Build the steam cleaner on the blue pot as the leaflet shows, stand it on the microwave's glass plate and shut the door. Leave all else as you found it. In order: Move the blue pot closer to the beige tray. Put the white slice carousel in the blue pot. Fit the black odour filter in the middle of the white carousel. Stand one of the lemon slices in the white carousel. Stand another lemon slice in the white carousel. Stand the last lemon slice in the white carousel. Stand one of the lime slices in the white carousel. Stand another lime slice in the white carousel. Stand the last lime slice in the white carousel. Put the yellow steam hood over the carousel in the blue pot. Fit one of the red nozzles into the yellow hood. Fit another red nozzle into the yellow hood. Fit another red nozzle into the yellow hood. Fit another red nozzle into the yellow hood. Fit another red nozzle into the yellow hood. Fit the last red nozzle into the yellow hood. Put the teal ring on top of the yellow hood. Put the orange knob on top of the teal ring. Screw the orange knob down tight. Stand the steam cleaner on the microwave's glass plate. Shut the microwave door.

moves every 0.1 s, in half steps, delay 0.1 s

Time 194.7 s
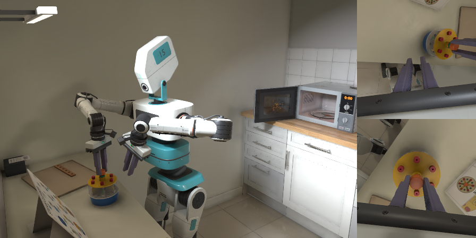C515 R403655577500600500448500414032e368580644 L441639544467591526425458551020e538584518

R499504502500604500500 L498504496491448477500
R499504502500604500500 L498502496492448478500
R500504500500604500500 L498502499493448481500e460452510
R500504500500604500500 L500502500495446482500
R501504503498604499500 L500500500497446482524
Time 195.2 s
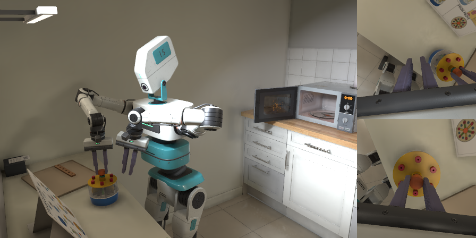C515 R403655577500600500400500496032e370574644 L441639543478597505403477509020e529573519

R501504503500604500500 L498500499501446484500
R500504500500604500500e514474500 L499502502503446488500
R500504500498604499500 L499502502505444489500
R500504500500604500500 L501500503505444489500
R501504498500602500500 L498500503505444489500e471474515
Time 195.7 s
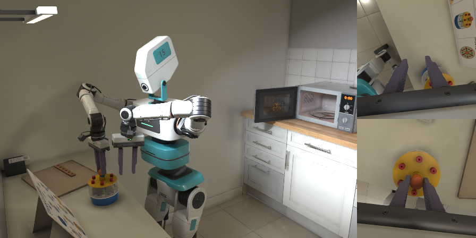C515 R402655578500600500441500581032e373568644 L440640544491600498410491458044e519565522

R500504500498602499500 L498500503505448489500
R500504500498604499500 L499500502505458492500
R500506500500604500500e527468496 L499500502503470495500
R503506499500604500500 L501500503502486497500
R501504498500600500500 L500500500
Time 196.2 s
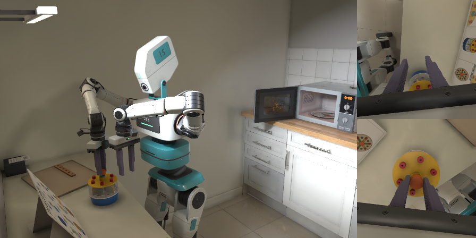C515 R402655578500600500535500594032e379560643 L440639544500600500433500426044e512560525

R500504500500574500500 L498502499500500500500
R500502500500546500514
R500502500500522500500
R500502500500508500500
hold
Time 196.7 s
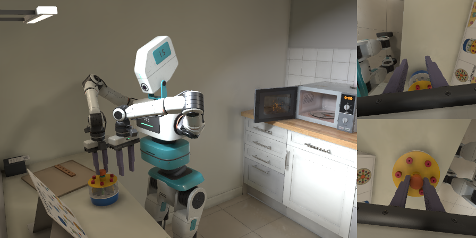C515 R403655578500600500575500566032e383556643 L440640544500600500433500426044e512560525

hold
hold
R500498500
R500484500
R497468501500498500500
